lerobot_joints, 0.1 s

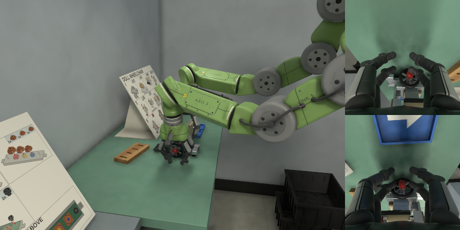R joints 7 10 37 50 152 124 -52, 561 -188 831, -2 27 -96, -100 -6 0, 30, tips 19 -24 146, 18 23 147, -18 22 146, -18 -22 147. L joints -16 7 32 63 55 -118 -118, 528 4 831, 1 -28 -96, 100 6 0, 27, tips 18 22 147, 18 -21 147, -18 -22 146, -18 22 147. Torso joints 736. Base. Camera 254 813 1245, 32 -90 -29, -94 -34 -1
{"right_j1.pos": 7.0, "right_j2.pos": 10.4, "right_j3.pos": 36.9, "right_j4.pos": 50.2, "right_j5.pos": 152.4, "right_j6.pos": 124.4, "right_j7.pos": -51.7, "right_grip.pos": 24, "right_thumb_x.pos": 18.5, "right_thumb_y.pos": -23.7, "right_thumb_z.pos": 146.2, "right_index_x.pos": 18.4, "right_index_y.pos": 22.8, "right_index_z.pos": 147.0, "right_middle_x.pos": -18.4, "right_middle_y.pos": 22.2, "right_middle_z.pos": 146.3, "right_ring_x.pos": -18.4, "right_ring_y.pos": -22.4, "right_ring_z.pos": 146.6, "left_j1.pos": -15.5, "left_j2.pos": 6.7, "left_j3.pos": 32.0, "left_j4.pos": 62.9, "left_j5.pos": 55.5, "left_j6.pos": -118.4, "left_j7.pos": -118.5, "left_grip.pos": 21, "left_thumb_x.pos": 18.4, "left_thumb_y.pos": 21.7, "left_thumb_z.pos": 146.6, "left_index_x.pos": 18.4, "left_index_y.pos": -21.4, "left_index_z.pos": 146.5, "left_middle_x.pos": -18.4, "left_middle_y.pos": -22.2, "left_middle_z.pos": 146.4, "left_ring_x.pos": -18.4, "left_ring_y.pos": 22.2, "left_ring_z.pos": 146.6, "t1.pos": 736.4, "forward.pos": 0.0, "left.pos": 0.0, "turn_left.pos": 0.0}

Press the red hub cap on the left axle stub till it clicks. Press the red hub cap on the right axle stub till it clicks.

{"right_j1.pos": 8.0, "right_j2.pos": 10.8, "right_j3.pos": 36.9, "right_j4.pos": 49.7, "right_j5.pos": 152.3, "right_j6.pos": 124.5, "right_j7.pos": -52.8, "right_grip.pos": 23, "right_thumb_x.pos": 18.5, "right_thumb_y.pos": -23.1, "right_thumb_z.pos": 146.2, "right_index_x.pos": 18.4, "right_index_y.pos": 22.7, "right_index_z.pos": 146.9, "right_middle_x.pos": -18.4, "right_middle_y.pos": 22.3, "right_middle_z.pos": 146.5, "right_ring_x.pos": -18.4, "right_ring_y.pos": -22.5, "right_ring_z.pos": 146.8, "left_j1.pos": -16.1, "left_j2.pos": 7.2, "left_j3.pos": 31.8, "left_j4.pos": 62.6, "left_j5.pos": 55.2, "left_j6.pos": -118.0, "left_j7.pos": -118.2, "left_grip.pos": 22, "left_thumb_x.pos": 18.4, "left_thumb_y.pos": 21.7, "left_thumb_z.pos": 146.3, "left_index_x.pos": 18.4, "left_index_y.pos": -21.3, "left_index_z.pos": 146.1, "left_middle_x.pos": -18.4, "left_middle_y.pos": -22.0, "left_middle_z.pos": 146.6, "left_ring_x.pos": -18.4, "left_ring_y.pos": 21.9, "left_ring_z.pos": 146.6, "t1.pos": 736.4, "forward.pos": -0.1, "left.pos": 0.1, "turn_left.pos": 0.0}
